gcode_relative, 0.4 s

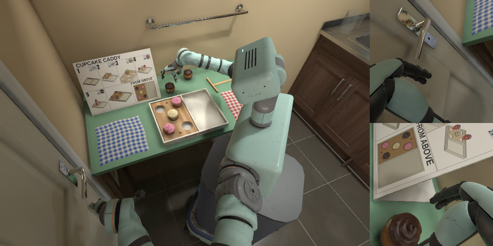R 584 -392 905, 0 0 -100, 100 0 0, 76, tips 12 -5 104, 18 83 105, 3 84 105. L 390 403 1014, 0 0 -100, -100 0 0, 81, tips 13 10 103, 18 -89 104, 3 -90 105. Base. Camera 106 474 1717, 24 -57 -78, -91 -41 2

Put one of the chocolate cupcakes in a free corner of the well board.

T1 G91 G1 X1.0 Y0.9 Z-6.3 A0.0 B0.0 C0.0 S76.4
